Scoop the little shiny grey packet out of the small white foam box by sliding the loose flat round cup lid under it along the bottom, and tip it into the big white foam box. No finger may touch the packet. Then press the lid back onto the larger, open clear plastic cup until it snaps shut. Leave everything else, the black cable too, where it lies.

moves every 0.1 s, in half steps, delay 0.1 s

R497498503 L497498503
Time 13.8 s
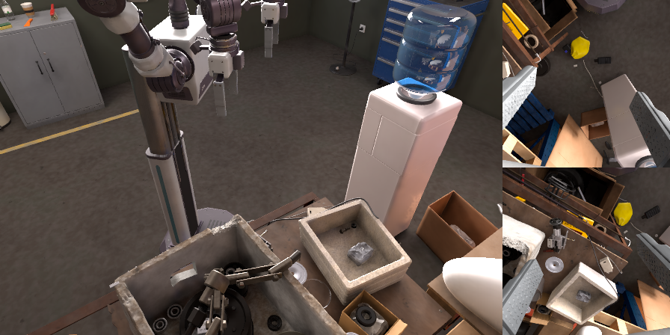C541 R483613446500600500522500597104e419541450 L515608522500600500522500598104e481532585

R499498503
R500500496499496498500
R502502486498490495500
R505504476497484488500
R508506464494476483500
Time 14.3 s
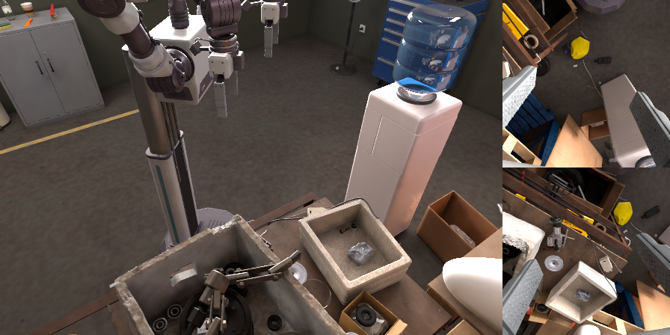C541 R483613444501600500520500598104e419542449 L515608522500600500522500598104e481532584

R511508451491470480500e475532463
R515510441488464479500e474538457
R520514432483460477500e471546451
R523516426480454474500e466554449
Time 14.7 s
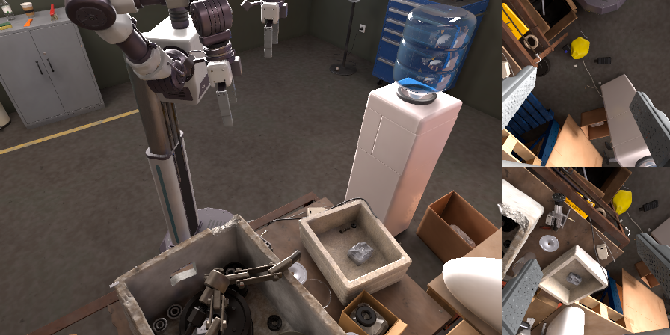C541 R486615435513599496501503600104e414547443 L515608522500600500522500598104e481533584

R525520420472450473500e464564446
R530520416468446473500e467572442
R534524414462446473500e471580441
R538528415456444476500e477588440
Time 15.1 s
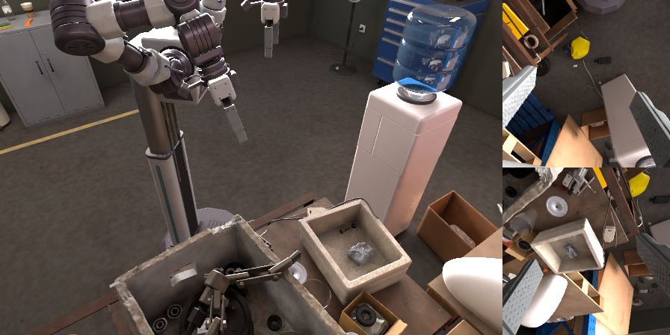C541 R491619420532594489471521593104e407559433 L515608522500600500522500598104e481532585

R542530417452446480500e484596441
R546530422446446483500e495600445
R551532429443448486500e503604448 L500500504
R555530438439450490500e511604451
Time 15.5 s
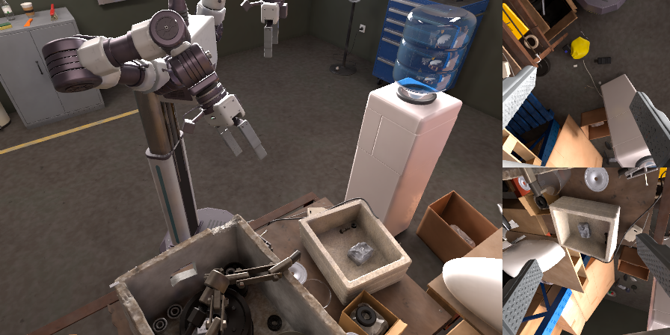C541 R500626401553581476444555562104e403581419 L515608522500600500522500598104e481533585

R559528447436452494500e521604455
R563524456435456497500e533600461
R566522466434460499500e542596468
R566516477435464503500e551590472
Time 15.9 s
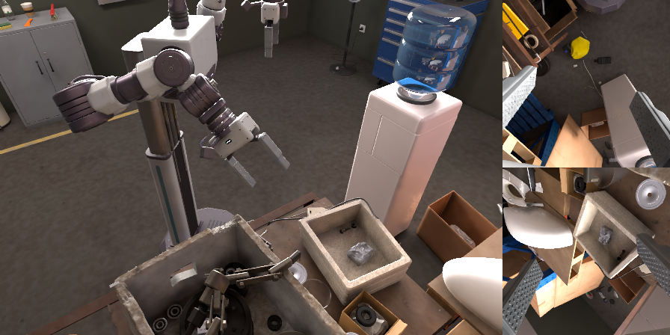C541 R510631392564569466434572521104e407596413 L515608522500600500522500598104e481532585

R566510486436468505500e555582475
R566504494440472508500
R562500501442476509500
R558496507447478509500e554554493
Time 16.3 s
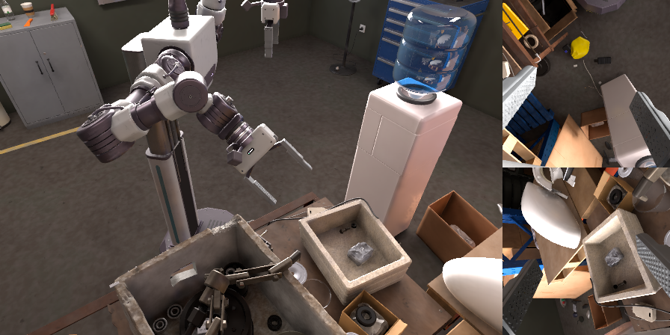C541 R524634388571554455431567471104e420615408 L515608522500600500522500598104e481532585

R551494510451482509500e547540496
R543490513458486508500e546534499
R535488515466490507500e544532500
R528488514472492506500e532522499
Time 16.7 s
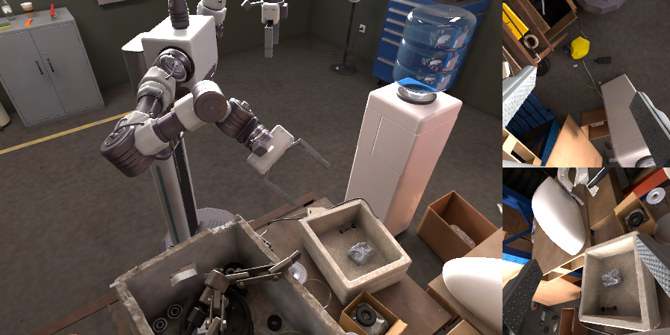C541 R533634388574544449432551447104e427621408 L515608522500600500522500598104e481532585

R521492512480494505500e524516500
R512492508487496501500
hold
R497496503
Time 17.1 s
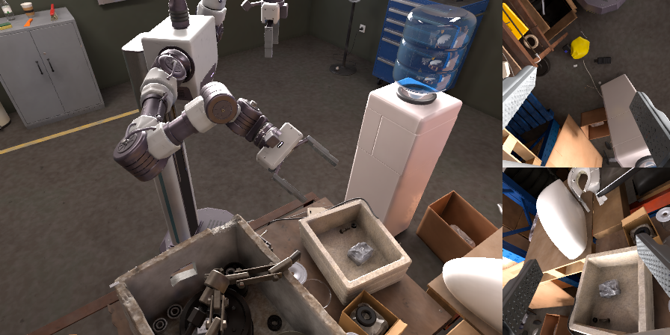C541 R538632390575539446433540437104e432624408 L515608522500600500522500598104e481532585

hold
hold
hold
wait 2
R499496507
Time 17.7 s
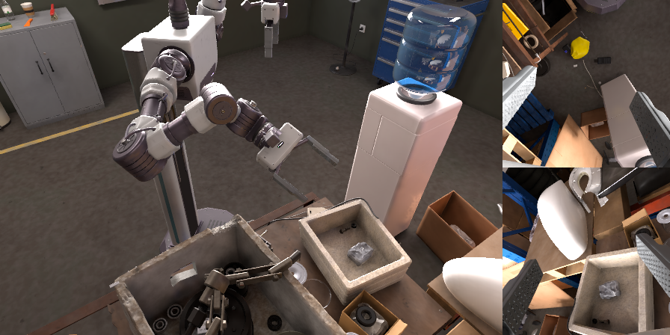C541 R538632390575539446434540437104e431624408 L515608522500600500522500598104e481532585

R497494508
hold
hold
hold
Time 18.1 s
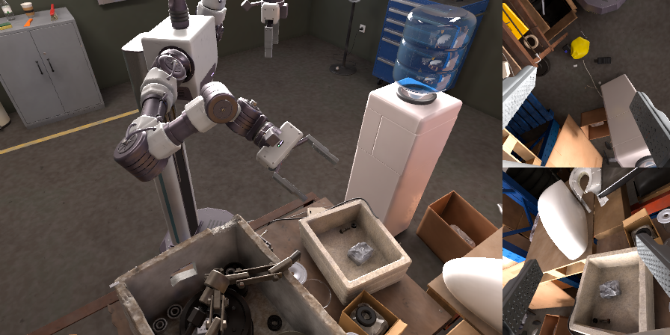C541 R538632391575539446434540437104e432624408 L515608522500600500522500598104e481532585

R497498503 L497500503
R497508503e504514500 L497508503e502512495
R497524503e504530500 L497526503e502528495
R498542505e503544501 L497542503e504544494
R499550503e498548501 L499552503e504550494
R499550503e498548501 L499552503e504550494
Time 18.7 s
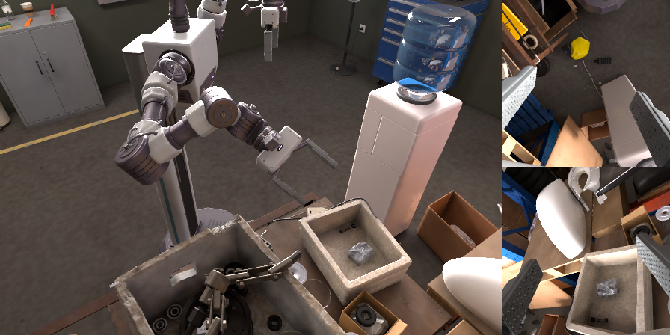C541 R538636391575539446434540437104e432628408 L515612522500600500522500598104e481537585

R497540503e504548500 L499544503e499548494
R497522503e507536501 L497524503e498536495
Re504520500
hold
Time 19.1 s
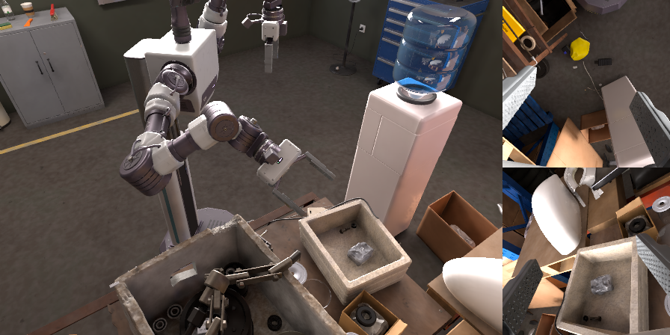C541 R538645391575539446434540437104e432637408 L515621522500600500522500598104e481545585

hold
R498498505
hold
R498500505501500502489
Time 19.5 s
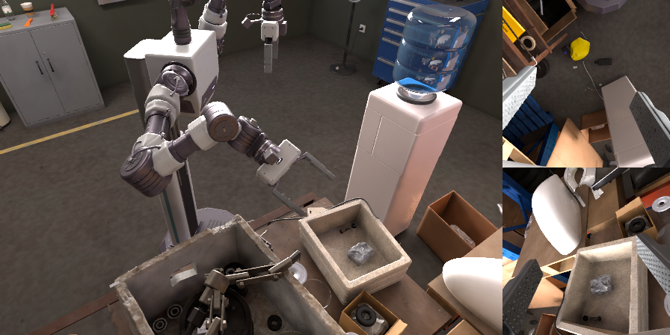C541 R538645391575539446434540437104e432637408 L515621522500600500522500597104e481546585

R493504508501502506500
R489504509503504512500e530492499 L497500503
R488504512504504514500e529474500
R487502510503506512500e516456497
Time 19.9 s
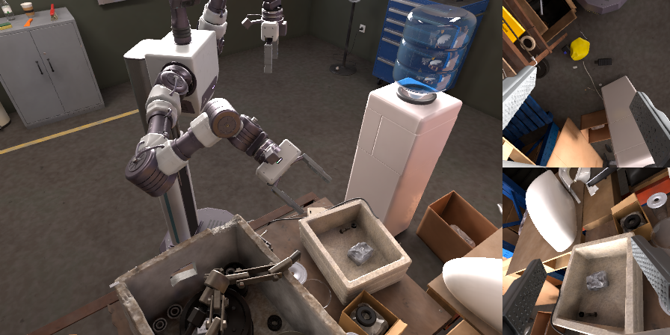C541 R537646391572543446431538438093e435637408 L515621522500600500522500598104e481546585

R490506511503504512500e509448500
R486504508503504512500e504442500
R486506508503504512500e503442503
R485508507503504512500e502444504
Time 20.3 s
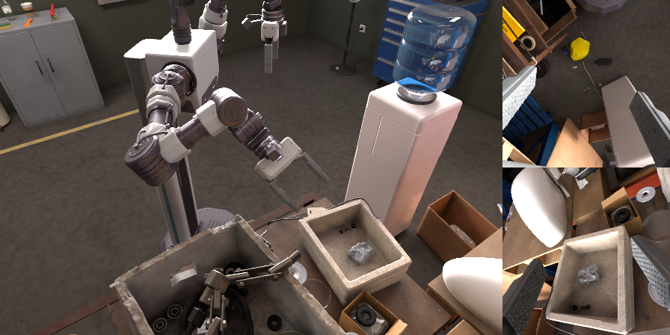C541 R535647393567550445426534441093e437628408 L515621522500600500522500598104e481545585

R486508508504504514500e505438506
R484510509505506515500e509432509
R480510509504506518500e510428513
R478510510504508518500e513434514
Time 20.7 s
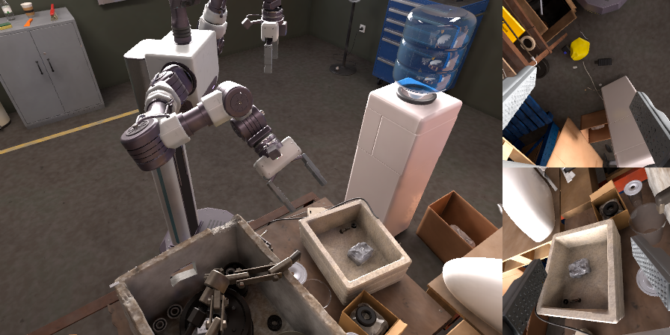C541 R533650394560557444422529445093e438616409 L515621522500600500522500598104e481546585

R478510510504508518500e516436517
R478510510505508520500e519442518
R480510509505506520500e520444520
R474522512507508525500e531442525
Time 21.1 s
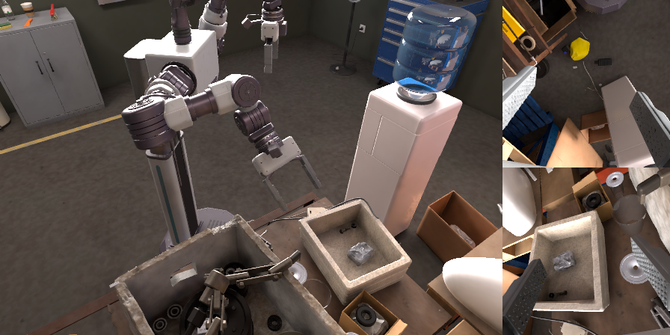C541 R529652395550565443416520449093e440604412 L515621522500600500522500598104e481546585

R466538513509512535500e544438530
R464556508508512536500e552458527
R471570498505508531500e546490514
R483584486501504517500e530524498
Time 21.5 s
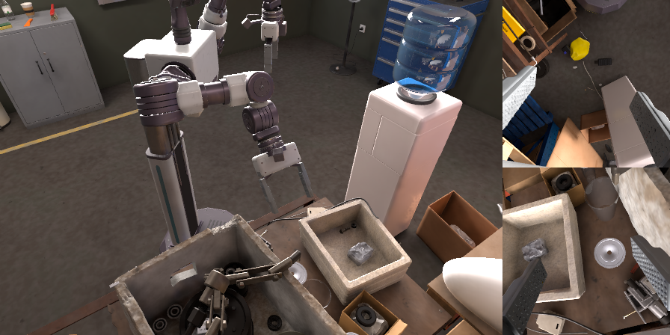C541 R524660396532576444410505456093e447593417 L515621522500600500522500598104e481546585

R495592474496498506500e518542487
R500590471496496500500e507552481
R502578475495494498500e503554481
R503556481495494498500e497548484
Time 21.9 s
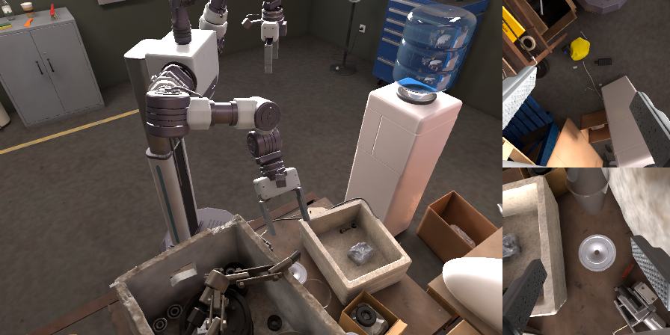C541 R523678391528577443411499455093e451599415 L515621522500600500522500598104e481546585

R501538488e497538488
R500518496e497524493
R499506503499500498500
R499500503
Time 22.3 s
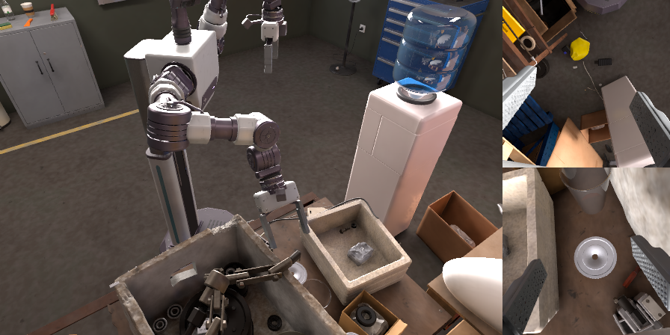C541 R523685388530576442412499453093e450607413 L515621522500600500522500598104e481546585

hold
hold
hold
R499508498
R499522492e496532491
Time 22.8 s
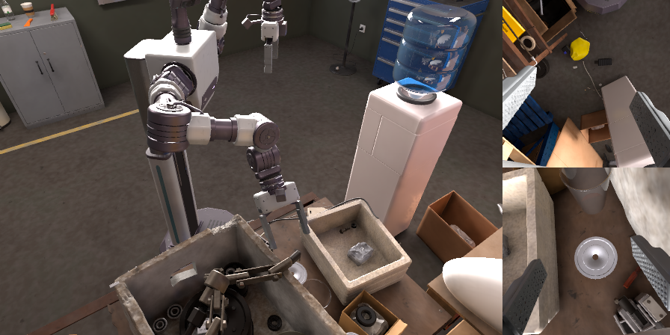C541 R523685388530576442412499453093e450607413 L515621522500600500522500598104e481546585

R498544486e494552487
R500562480e494562487
R504574480e499560492
R507574481e502558495
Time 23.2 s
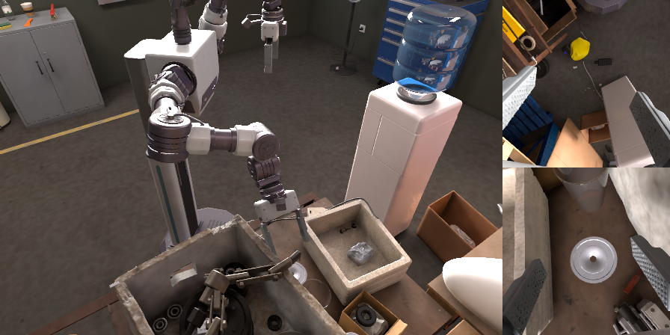C541 R524693386530576442412499453093e450615411 L515621522500600500522500598104e481546585

R506558489e504542498
R504540494e507522501
R503518501
hold
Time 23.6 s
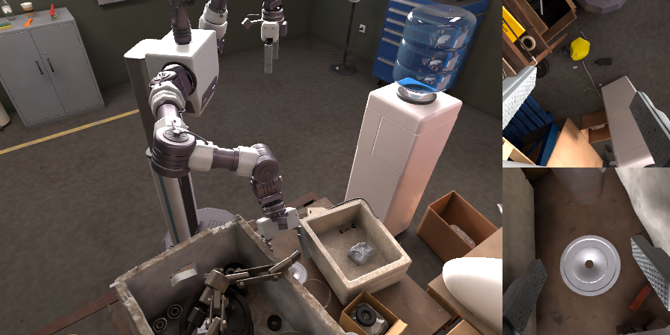C541 R525705382530576442411499454093e451623410 L515621522500600500522500598104e481545585

hold
hold
hold
hold
R505516498
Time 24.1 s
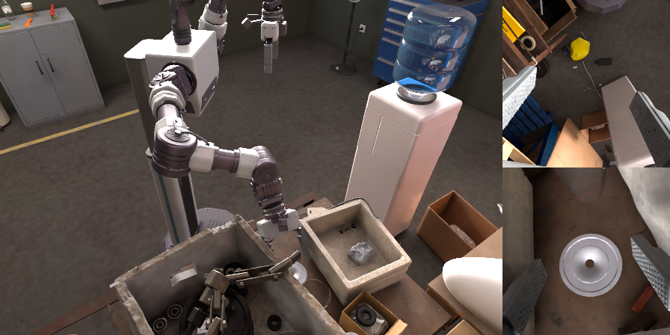C541 R525706382530576442412499453093e451623410 L515621522500600500522500598104e481546585

R510532493
R508542494
R504534498
R501524502
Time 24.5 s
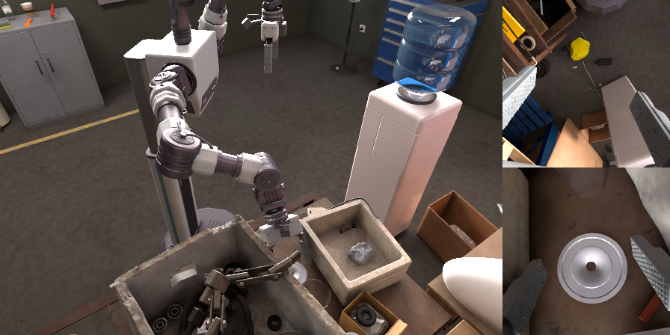C541 R527711381530576442411499454093e453625411 L515621522500600500522500598104e481546585

R497514503
R497508503
R497508503
hold
